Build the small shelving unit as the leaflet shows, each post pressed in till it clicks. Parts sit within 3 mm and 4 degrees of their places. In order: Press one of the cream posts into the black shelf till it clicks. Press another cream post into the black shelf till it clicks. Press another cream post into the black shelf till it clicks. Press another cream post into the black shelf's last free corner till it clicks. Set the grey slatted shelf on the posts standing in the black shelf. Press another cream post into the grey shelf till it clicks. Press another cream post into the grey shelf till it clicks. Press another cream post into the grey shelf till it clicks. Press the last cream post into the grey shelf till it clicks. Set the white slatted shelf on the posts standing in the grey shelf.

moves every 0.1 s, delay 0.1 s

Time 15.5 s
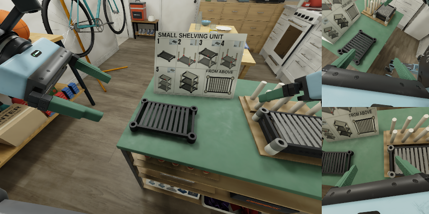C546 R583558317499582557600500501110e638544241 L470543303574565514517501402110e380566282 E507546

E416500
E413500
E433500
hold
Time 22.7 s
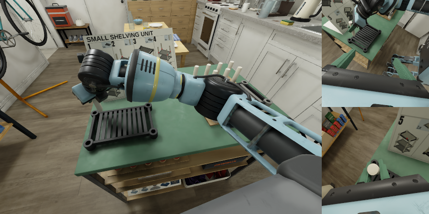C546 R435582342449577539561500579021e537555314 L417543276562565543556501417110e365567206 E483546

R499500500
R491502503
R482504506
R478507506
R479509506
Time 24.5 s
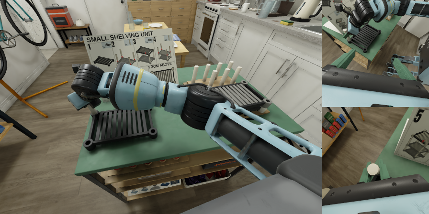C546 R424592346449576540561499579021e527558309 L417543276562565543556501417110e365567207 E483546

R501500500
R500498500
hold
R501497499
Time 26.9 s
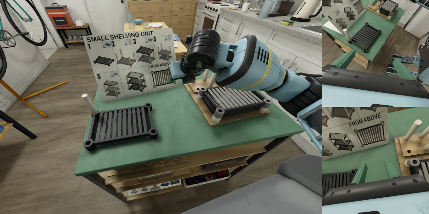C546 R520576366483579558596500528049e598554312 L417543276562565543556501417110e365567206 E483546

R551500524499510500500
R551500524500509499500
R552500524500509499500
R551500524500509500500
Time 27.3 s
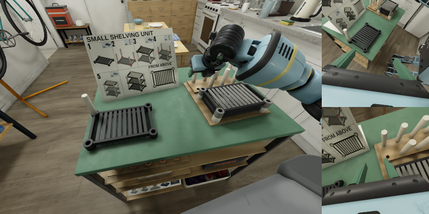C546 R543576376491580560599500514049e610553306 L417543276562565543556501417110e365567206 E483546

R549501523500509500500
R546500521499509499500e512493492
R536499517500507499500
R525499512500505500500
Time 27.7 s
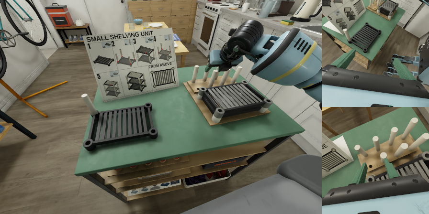C546 R564576386500580559600500501049e617551301 L417543276562565543556501417110e365567206 E483546

R513500506
R504500502
hold
hold
R500508503
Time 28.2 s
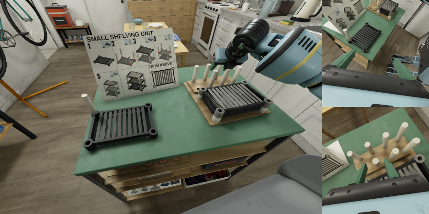C546 R569576388501580560600500498049e618550300 L417543276562565543556501417110e365567206 E483546

R500516507
R500524510
R500527512500500500495
R500525511
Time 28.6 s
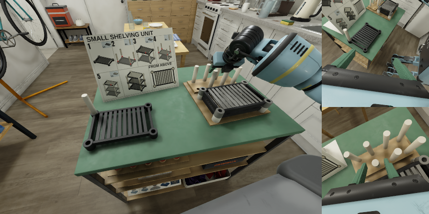C546 R569582391502580559600500498049e617553301 L417543276562565543556501417110e365567206 E483546

R500522508501500500494
R500518506
R501515504
R500508502
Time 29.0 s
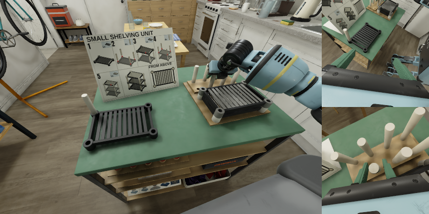C546 R569592394502580560600499498040e615556301 L417543276562565543556501417110e365567206 E483546

hold
hold
R500500500500500500460
hold
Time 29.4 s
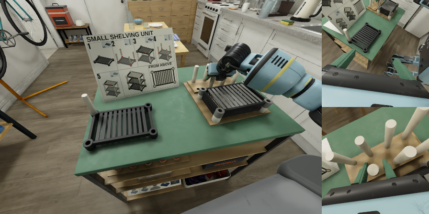C546 R569594395502580560600499498040e615557301 L417543276562565543556501417110e365567206 E483546

hold
hold
hold
hold
R500489500500498500500
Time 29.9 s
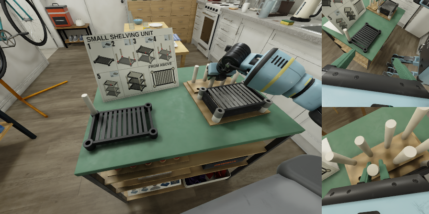C546 R569594395502580560600499498021e615557301 L417543276562565543556501417110e365567206 E483546

R498477499500495500500
R489472493500492500500
R479473486500490500500
R468479479500490500500
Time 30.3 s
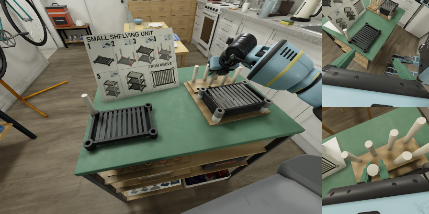C546 R565585393496580560600499507021e615555301 L417543276562565543556501417110e365567206 E483546

R460486473500490500500e497495503
R456491470499490500500e495496504
R455493469499490500500
R455495469500489500500
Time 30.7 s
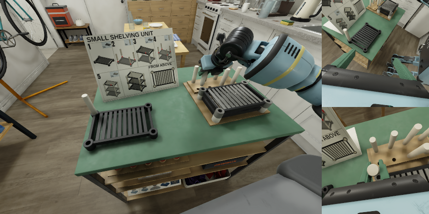C546 R548579381487580558598500522021e614553303 L417543276562565543556501417110e365567206 E483546

R455496469500489500500
R455497469500490501500
R455498469500490501500
R455500469499489500500e481501511
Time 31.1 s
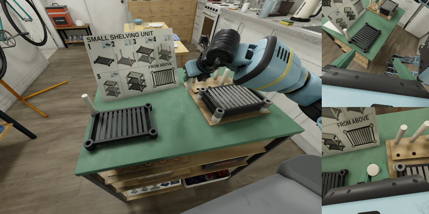C546 R528577368478580556593500537021e609554306 L417543276562565543556501417110e365567206 E483546

R456501469499489500500e478500512
R456502469500490500500e475501512
R455502469500490500500
R455502469500489500500
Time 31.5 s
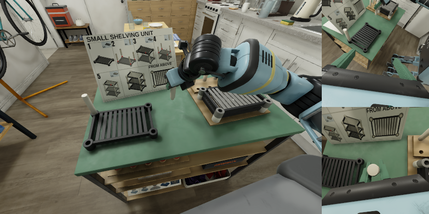C546 R508578354469580551586500551021e599555311 L417543276562565543556501417110e365567206 E483546

R455504468500489500500 L500500500
R456504468500490500500
R456504468500490500500
R456503468500490501500
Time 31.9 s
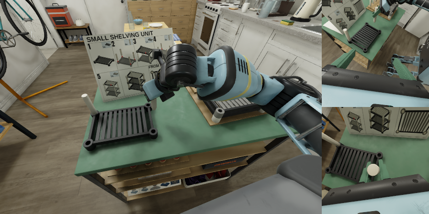C546 R488579340462580546577500564021e585557316 L417543276562565543556501417110e365567206 E483546

R455503469500489501500
R456503469499489500500e462499503
R456503468499490500500e462497502
R456503468500490501500
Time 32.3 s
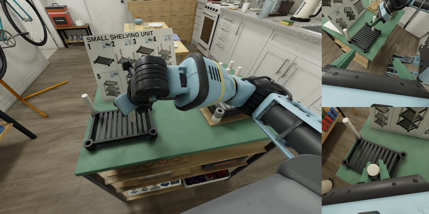C546 R469581326455580539565500576021e568558318 L417543276562565543556501417110e365567206 E483546

R456503468500490501500
R458503469500490500500
R461503472500490500500
R470502478500492501500
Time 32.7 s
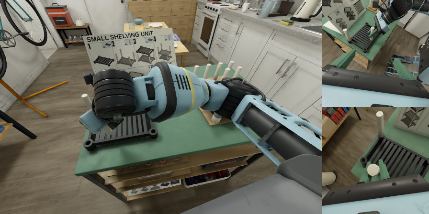C546 R450582312449580531553500585021e551558317 L417543276562565543556501417110e365567206 E483546

R480501485500495501500
R490500493
R497500498
hold
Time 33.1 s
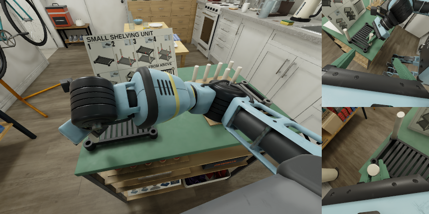C546 R442583307447580528548501588021e542558315 L417543276562565543556501417110e365567206 E483546

hold
R491501501
R481503503501500499500
R477507503
R478509503
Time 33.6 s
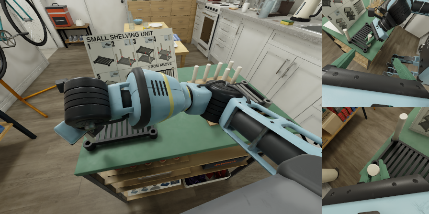C546 R438583307447580529548500588021e538558313 L417543276562565543556501417110e365567206 E483546

R485510502
R493510501
R498510500
R499510500
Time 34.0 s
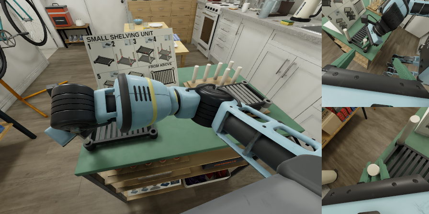C546 R431588308448580529548499588021e533559311 L417543276562565543556501417110e365567206 E483546

R500511501
R500513500
R500513500
R501515500
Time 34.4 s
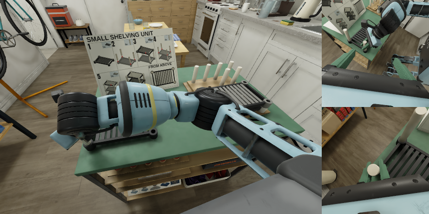C546 R431592308447580529548499588021e533562311 L417543276562565543556501417110e365567206 E483546

R500516500
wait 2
R500508500
R500502500499500499525
R500500500
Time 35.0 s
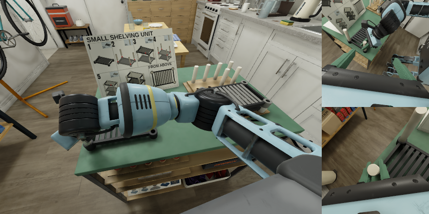C546 R431592308447579529547499588021e533562311 L417543276562565543556501417110e365567207 E483546

hold
hold
R501498499
R505489498500502500500
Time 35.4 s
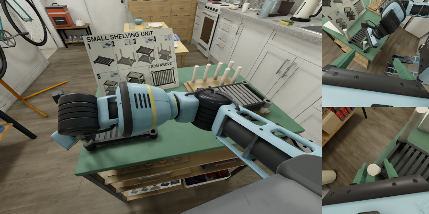C546 R431592308447580529547499588046e533562311 L417543276562565543556501417110e365567207 E483546

R510479497500505500500
R517469496500507500500
R525464497500509500500
R535466502500511500500
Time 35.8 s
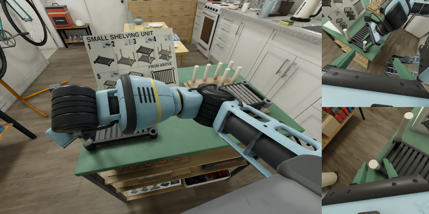C546 R436584307449580532553500585046e535558312 L417543276562565543556501417110e365567206 E483546

R544474508500512499500e525484511
R549485514500511499500
R551494517500511500503
R551499520500511500500
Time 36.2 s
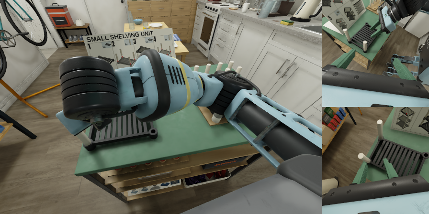C546 R453572310455580540566500575046e545552316 L417543276562565543556501417110e365567206 E483546

R551501521499510499500
R551502522499510499500
R551503524500510499500
R549502525500510499500
